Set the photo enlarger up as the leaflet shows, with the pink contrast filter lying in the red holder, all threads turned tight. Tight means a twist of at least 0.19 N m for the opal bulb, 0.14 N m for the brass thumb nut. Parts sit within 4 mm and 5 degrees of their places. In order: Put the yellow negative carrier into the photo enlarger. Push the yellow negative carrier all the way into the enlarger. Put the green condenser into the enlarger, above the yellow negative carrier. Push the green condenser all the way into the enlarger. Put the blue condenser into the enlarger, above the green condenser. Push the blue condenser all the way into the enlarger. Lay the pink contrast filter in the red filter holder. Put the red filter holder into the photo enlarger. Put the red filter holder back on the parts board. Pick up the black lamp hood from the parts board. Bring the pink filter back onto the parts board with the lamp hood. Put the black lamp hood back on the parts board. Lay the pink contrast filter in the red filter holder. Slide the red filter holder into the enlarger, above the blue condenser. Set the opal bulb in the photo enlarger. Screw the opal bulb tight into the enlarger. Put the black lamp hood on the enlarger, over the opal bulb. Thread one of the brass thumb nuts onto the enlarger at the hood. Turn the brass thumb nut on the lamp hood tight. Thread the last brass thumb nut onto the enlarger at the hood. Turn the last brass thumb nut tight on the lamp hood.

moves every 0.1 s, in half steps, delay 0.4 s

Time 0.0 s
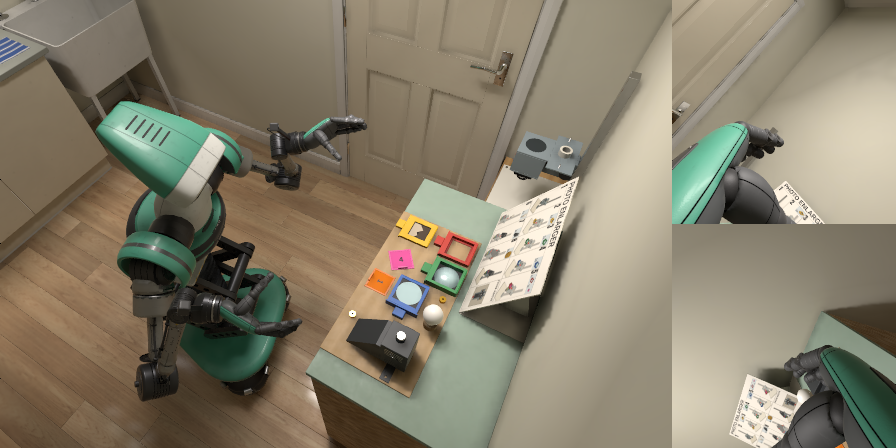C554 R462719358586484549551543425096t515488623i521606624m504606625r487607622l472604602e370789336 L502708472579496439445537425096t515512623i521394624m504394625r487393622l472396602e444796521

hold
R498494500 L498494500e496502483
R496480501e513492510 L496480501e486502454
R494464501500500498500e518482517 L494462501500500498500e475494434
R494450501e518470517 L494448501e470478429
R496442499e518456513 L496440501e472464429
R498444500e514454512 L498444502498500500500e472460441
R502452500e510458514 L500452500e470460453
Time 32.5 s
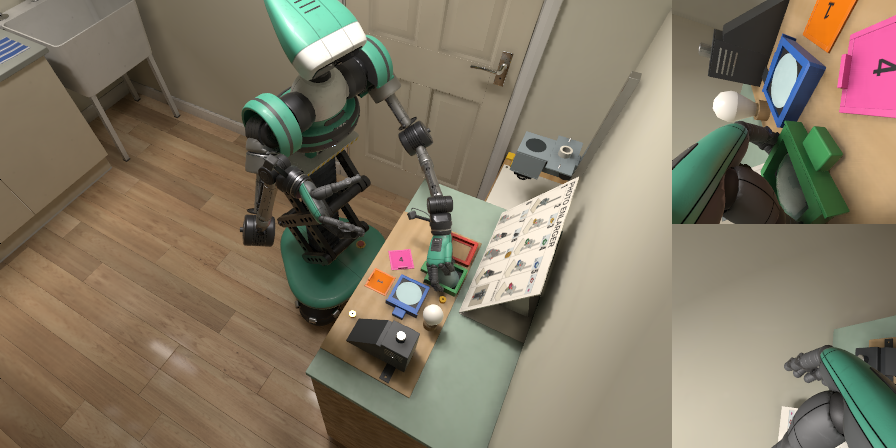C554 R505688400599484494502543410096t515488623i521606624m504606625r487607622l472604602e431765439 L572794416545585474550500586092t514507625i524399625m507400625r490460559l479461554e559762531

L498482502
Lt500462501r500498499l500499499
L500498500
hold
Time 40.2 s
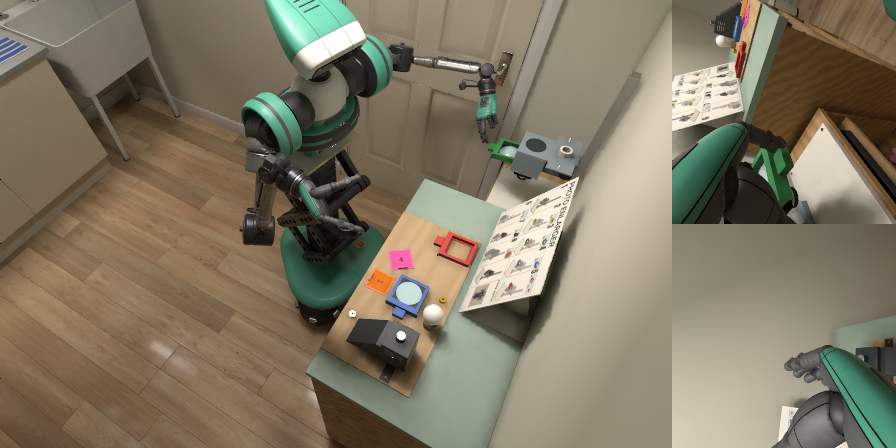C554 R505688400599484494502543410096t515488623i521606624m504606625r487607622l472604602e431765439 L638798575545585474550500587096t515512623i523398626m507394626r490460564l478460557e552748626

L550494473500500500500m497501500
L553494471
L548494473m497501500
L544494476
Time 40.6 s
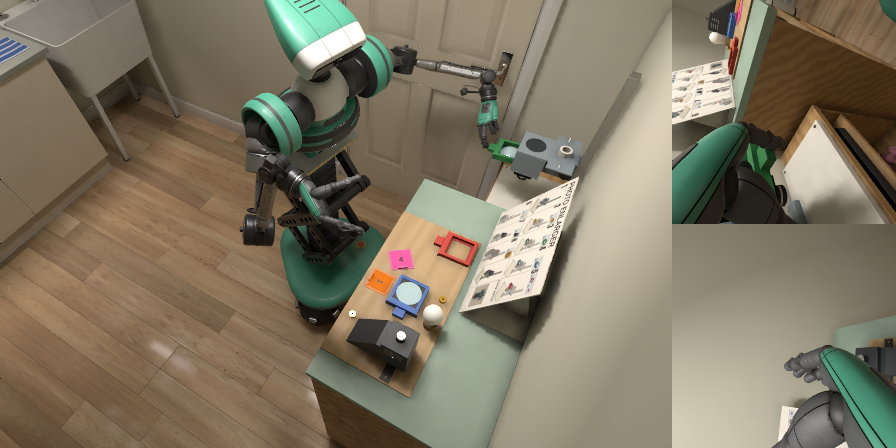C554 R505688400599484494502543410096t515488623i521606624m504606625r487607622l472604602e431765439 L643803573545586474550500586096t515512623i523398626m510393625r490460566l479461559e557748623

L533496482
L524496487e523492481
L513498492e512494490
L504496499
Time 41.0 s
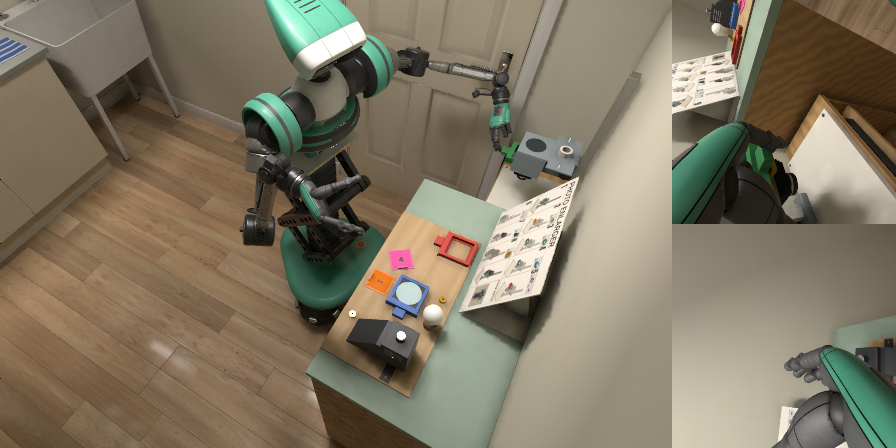C554 R505688400599484494501543410096t515488623i521606624m504606625r487607622l472604602e431765439 L652802567544586474550500586096t515512623i523398626m506394625r490460566l479461559e565746617

L482494510
L463488519
L445480518
L434470511m501499500
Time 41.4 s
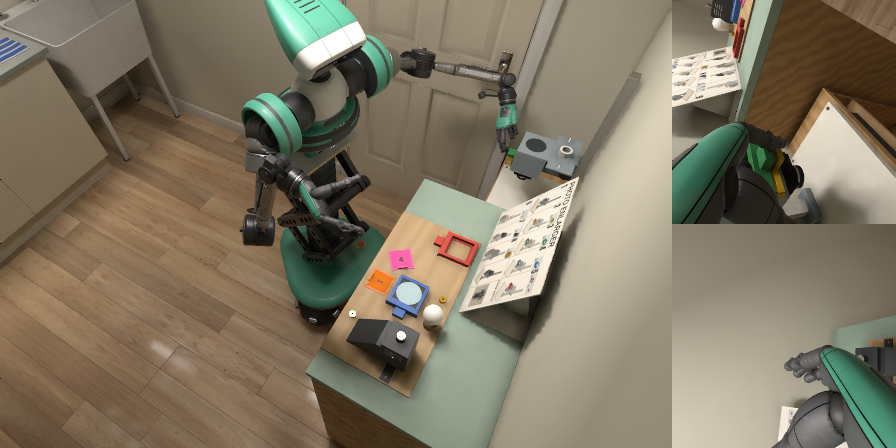C554 R505688400599484494502543410096t515488623i521606624m504606625r487607622l472604602e431765439 L656802565544586474550500586096t515512623i523398626m506394625r490460566l479461559e570745613

L426458493
L424446481
L427434488
L436426509
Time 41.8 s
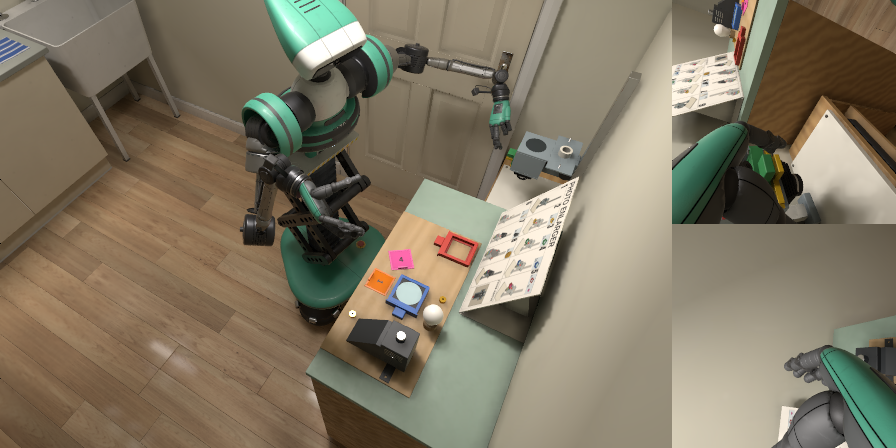C554 R505688400599484494502543410096t515488623i521606624m504606625r487607622l472604602e431765439 L646798568545585474550500587096t515512623i523398626m505394626r490460566l479461559e561744622

L458426542e456498522
L477434565e471492518
L492450568
L501468553
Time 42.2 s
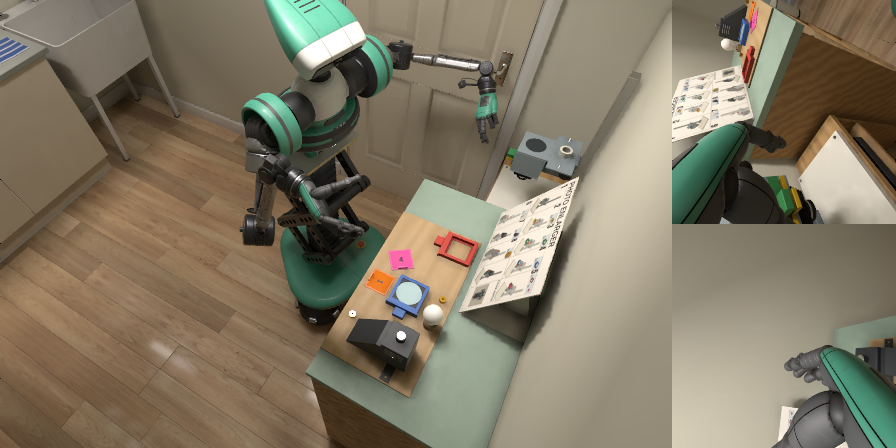C554 R505688400599484494502543410096t515488623i521606624m504606625r487607622l472604602e431765439 L633787566545585475550499587096t515512623i523398626m506393626r490460566l479461559e551746628

L502484529
L501494510
hold
hold
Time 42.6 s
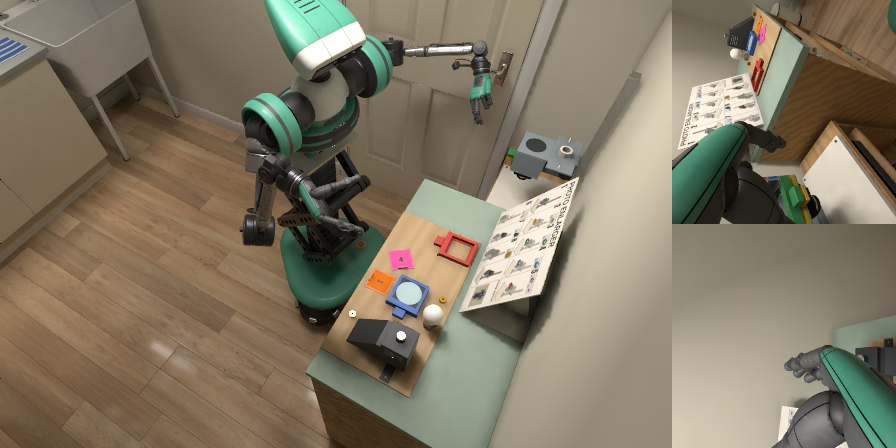C554 R505688400599484494502543410096t515488623i521606624m504606625r487607622l472604602e431765439 L628775578545585474550500587096t515512623i523398626m506393626r490460566l479461559e544746632

L500492500
L500484500
L500474500
L500470500
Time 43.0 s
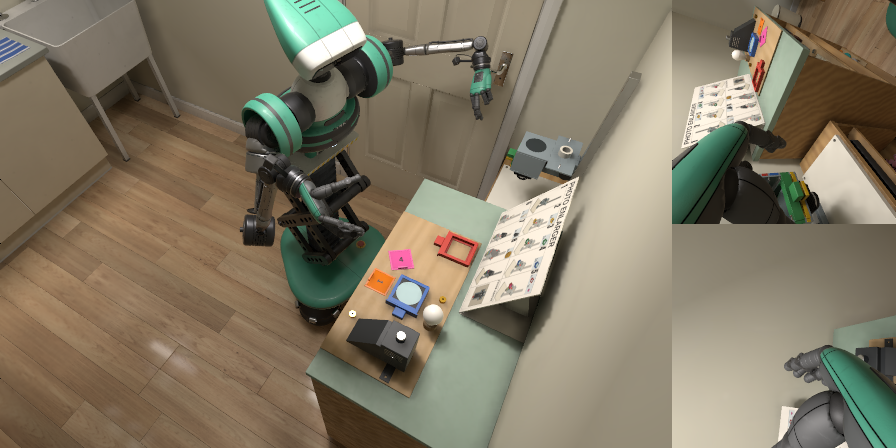C554 R505688400599484494502543410096t515488623i521606624m504606625r487607622l472604602e431765439 L629773581545586474550500587096t515512623i523398626m506393626r490460566l479461559e544745632

L500472500
L500478500
L500488500
hold
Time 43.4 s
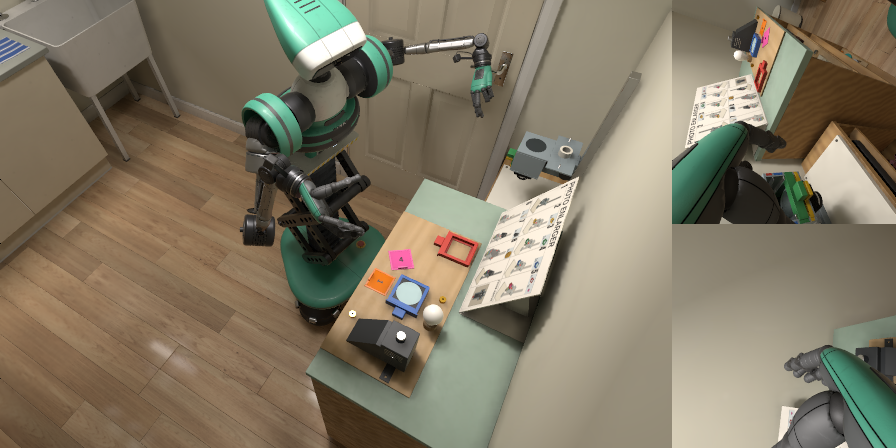C554 R505688400599484494502543410096t515488623i521606624m504606625r487607622l472604602e431765439 L629769581545586474550500587096t515512623i523398626m506393626r490460566l479461559e545745632

hold
hold
B499500494
B498500484
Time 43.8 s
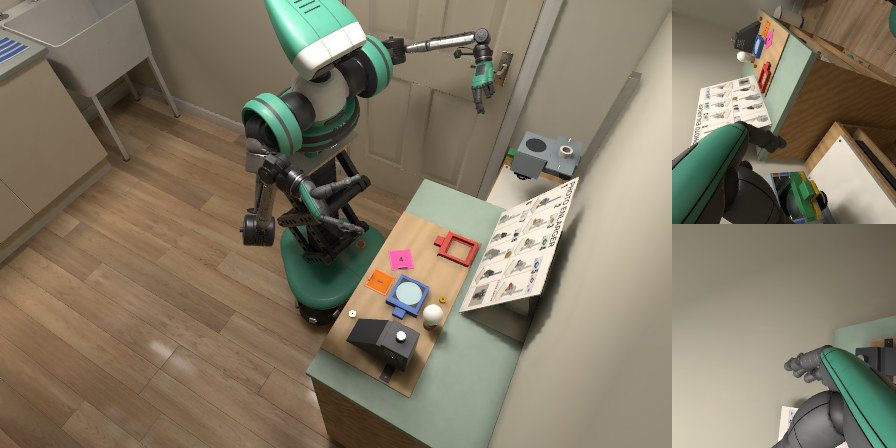C554 R505688400599484494502543410096t515488623i521606624m504606625r487607622l472604602e431765439 L629766581545586474550500587096t515512623i523398626m506393626r490460566l479461559e545744632

L500498500 B497500472
B496500461
B495500450
B494500440
B493500433
B493500426
